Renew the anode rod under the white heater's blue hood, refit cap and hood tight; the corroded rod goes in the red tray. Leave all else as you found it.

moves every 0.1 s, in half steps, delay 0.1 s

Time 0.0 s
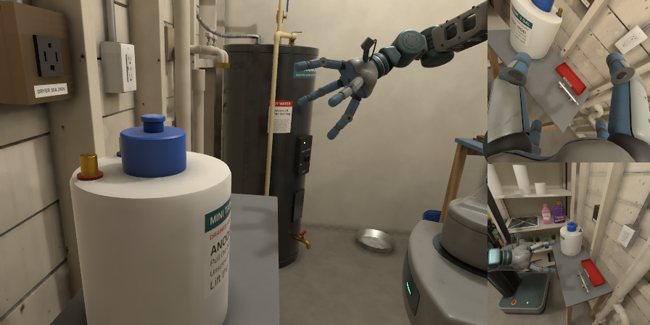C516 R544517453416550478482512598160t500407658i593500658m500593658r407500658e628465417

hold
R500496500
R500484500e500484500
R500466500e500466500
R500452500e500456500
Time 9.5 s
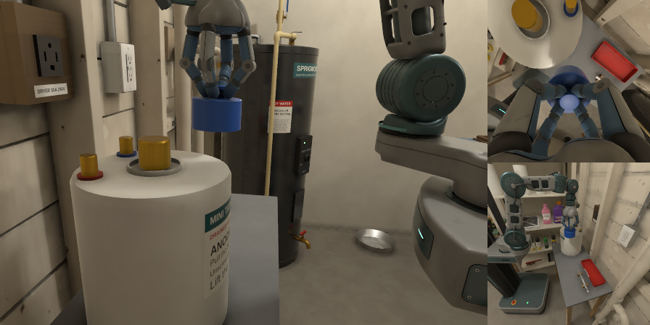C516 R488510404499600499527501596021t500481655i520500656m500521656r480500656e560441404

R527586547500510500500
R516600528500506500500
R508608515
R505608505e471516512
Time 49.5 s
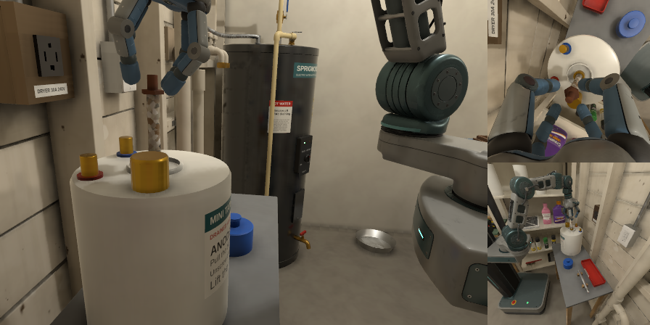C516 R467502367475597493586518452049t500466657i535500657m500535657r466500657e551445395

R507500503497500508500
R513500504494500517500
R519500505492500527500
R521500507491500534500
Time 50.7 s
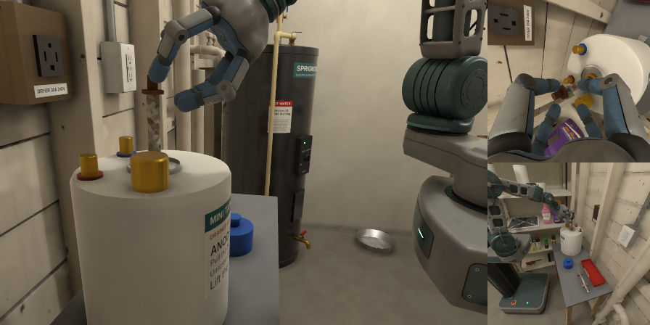C516 R474506369428566479564553445049t500466657i535500658m500535657r465500657e584439407

R500534498489500536500
R498534500489500536500
R494534499489500536500e465520479
R490532497489500536500e454530472
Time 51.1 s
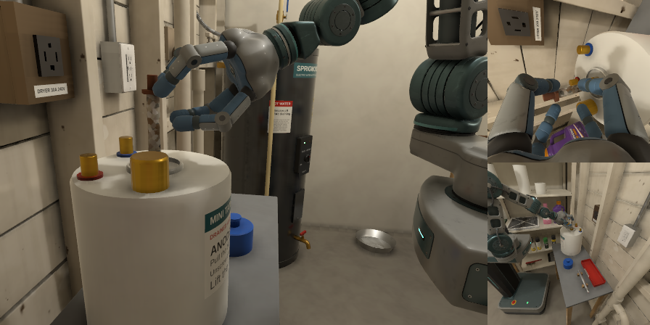C516 R473512369414544475549564441049t500466657i535500658m500535657r465500657e583440405

R485524496491500536500e441534470
R481516495491500536500e437538469
R479510493492498529500e444538474
R485506494493500521500
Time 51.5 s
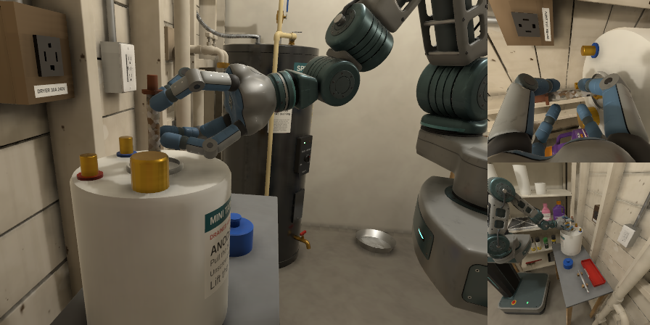C516 R470517368406519473533570436049t500466657i535500658m500535657r465500657e572447399

R492502497495500511500
hold
R498498500500500502500
hold
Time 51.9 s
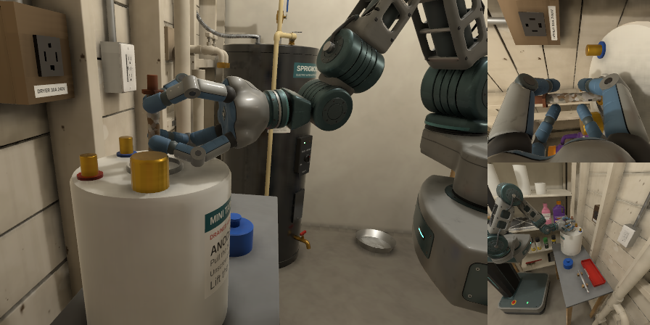C516 R468518367404509472526570434049t500466657i535500658m500535657r465500657e567451397

hold
Rt500504500i495500500m500496500r504500500
hold
Rt500504500i495500500m500496500r504500500
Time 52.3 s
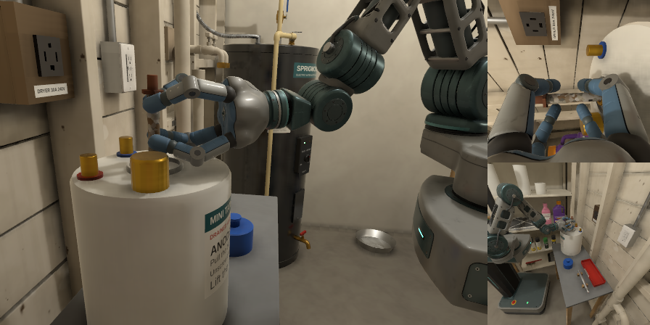C516 R468518367404508472526571434045t500468657i533500658m500533657r467500657e567451396

Rt500504500i495500500m500496500r504500500
Ri495500500m500496500r504500500
Rt500504500i495500500m500496500r504500500
Rt500504500i495500500m500496500r504500500
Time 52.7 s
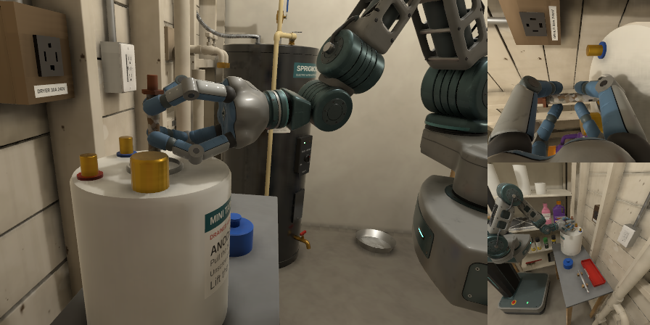C516 R468518367404508472526571434036t500473657i527500658m500528657r472500657e567451396

Rt500504500i495500500m500496500r504500500
Rt500504500i500500499m500496500r504500500
R500500500t500499500i501500499m500500501r501500500
Rt500515492i474500486m500476487r523500487
Rt500530481i453500466m500456467r544500468
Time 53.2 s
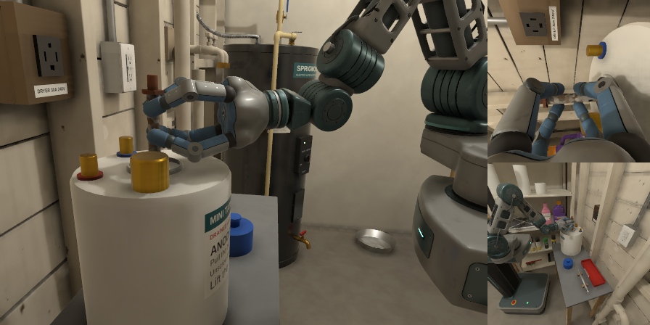C516 R468518367404508472526570434030t500476657i525500657m500525658r475500658e567451396

Rt500532478i452500461m500453461r546500462
Rt500527483i457500468m500459469r540500470
R500484500
R500456500t500526484
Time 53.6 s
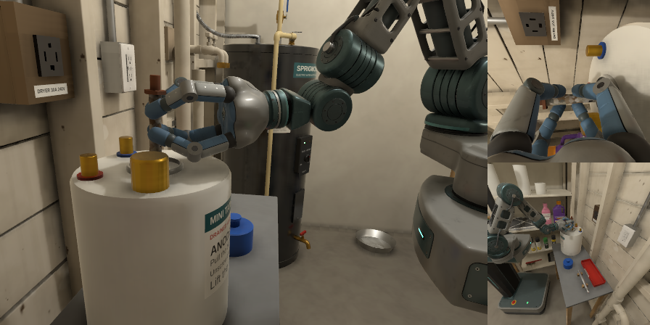C516 R468518367404509472526571434022t500480655i520500656m500521656r479500655e567451396

R500422498t500528482i456500465m500457465r542500467
R502404498t500531479i452500459m500453459r546500461
R501408508496504499500t500534475i449500452m500449452r549500454
R502432526489510492500t500535473i447500448m500448449r551500451
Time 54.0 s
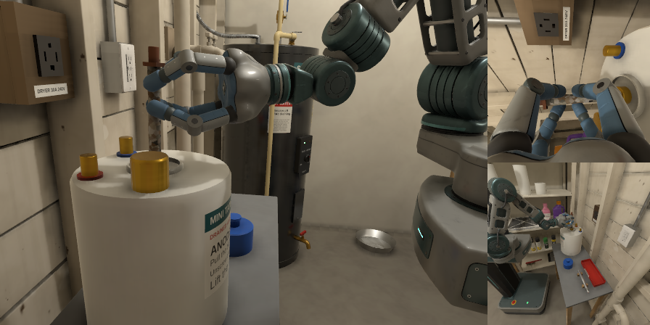C516 R468506367404510472526571434022t500480655i520500656m500521656r479500655e574445400

R502462544482518486500r550500451
R504498554481522480500i448500449
R500512557479524479500
R500514559479524479500
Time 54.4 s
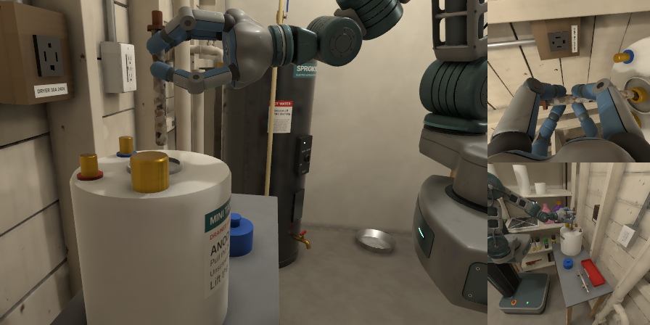C516 R468497375403516481525561424022t500481654i520500656m500521656r480500655e584441404

R501510561479524479500
R500508559479524477500
R500506559479524477500
R500506559479524479500
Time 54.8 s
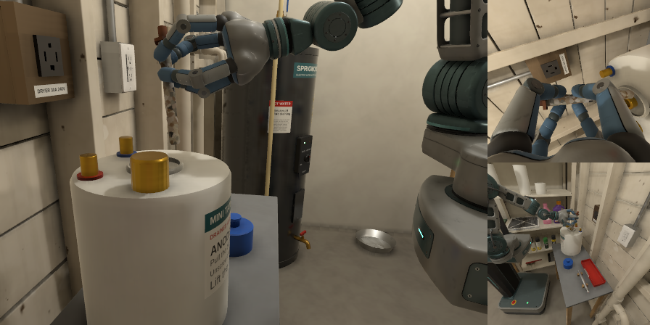C516 R468500388405529494519544412022t500481654i520500656m500521656r480500655e588440406

R500510559479524479500
R498512557479524479500
R498516557479524479500
R496522557479524479500e488510504
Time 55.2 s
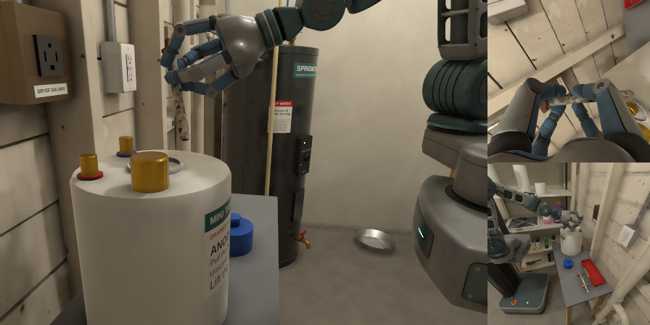C516 R468502401410544505508527404022t500481654i520500656m500521656r480500655e589440408

R494528557479524479500
R496532555477524479500t500534475m500448448
R491538554477524479500
R491544554479524477500
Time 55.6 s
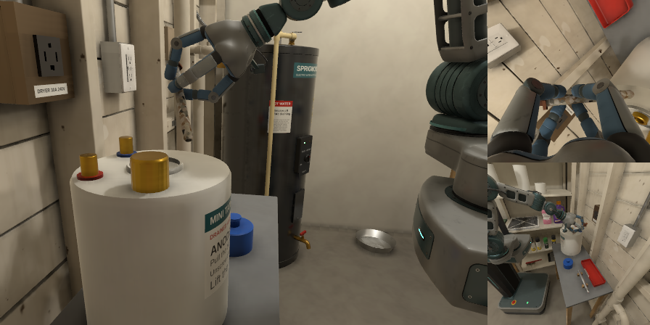C516 R467508413420559511494511401022t500481654i520500656m500521656r480500655e585441409

R492550556479524477500
R490554554479524479500
R488560554479524479500
R487566550479524479500
